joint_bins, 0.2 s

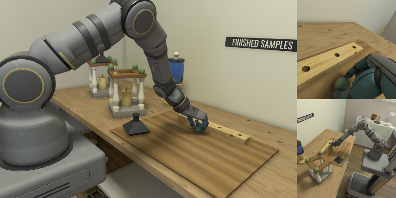R joints 18 53 28 95 78 -45 -21, 609 -33 849, 40 15 -90, 34 -94 0, 12, tips 13 22 104, 13 57 105, 6 37 59. Torso joints 578. Base. Camera -38 -480 1199, 63 72 -30, 76 -65 2

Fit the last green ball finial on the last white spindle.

131 118 132 131 139 127 118 0 128 128 128 128 128 128 128 128 127 128 128 128 128
